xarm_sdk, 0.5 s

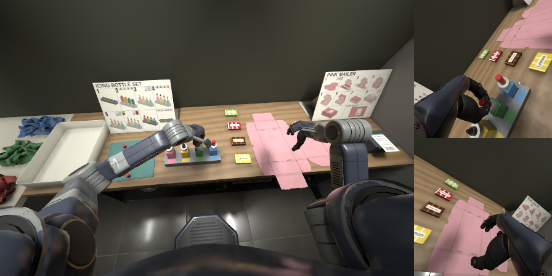R 411 -400 216, 0 0 -100, 97 -25 0, 68, tips 15 5 124, 24 88 125, 7 88 125, -10 41 66, -22 39 59. L 472 8 149, 0 0 -100, -89 46 0, 9, tips 15 -35 124, 25 -55 124, 6 -65 126, -10 -43 56, -22 -41 51. Base. Camera 105 -7 710, 57 -4 -82, -7 -100 0
right.set_servo_cartesian([410.7, -399.6, 215.9, -179.8, 0.1, 75.3])
right.set_gripper_position(601)
right.move_thumb(14.7, 5.1, 124.5)
right.move_index(23.8, 87.9, 125.1)
right.move_middle(6.5, 88.2, 125.2)
right.move_ring(-10.3, 40.5, 65.5)
right.move_little(-21.6, 39.5, 59.2)
left.set_servo_cartesian([472.1, 7.9, 149.2, 179.9, 0.1, -117.3])
left.set_gripper_position(82)
left.move_thumb(15.2, -35.4, 123.5)
left.move_index(25.0, -54.8, 123.8)
left.move_middle(6.1, -64.6, 126.1)
left.move_ring(-10.3, -43.2, 56.1)
left.move_little(-21.7, -41.3, 51.2)
base.move(0.0, 0.0, 0.0)

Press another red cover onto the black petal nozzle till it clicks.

right.set_servo_cartesian([410.0, -399.9, 216.2, -179.9, 0.2, 75.3])
right.set_gripper_position(600)
right.move_thumb(15.3, 4.8, 124.0)
right.move_index(23.7, 88.1, 125.1)
right.move_middle(6.5, 88.4, 125.3)
right.move_ring(-10.3, 40.6, 65.1)
right.move_little(-21.4, 39.8, 58.7)
left.set_servo_cartesian([465.4, 32.6, 181.7, 179.9, 0.1, -116.2])
left.set_gripper_position(274)
left.move_thumb(15.2, -24.4, 124.6)
left.move_index(24.3, -69.8, 125.2)
left.move_middle(6.1, -70.7, 125.6)
left.move_ring(-10.2, -39.4, 62.2)
left.move_little(-20.9, -39.4, 58.0)
base.move(0.0, 0.1, 0.0)
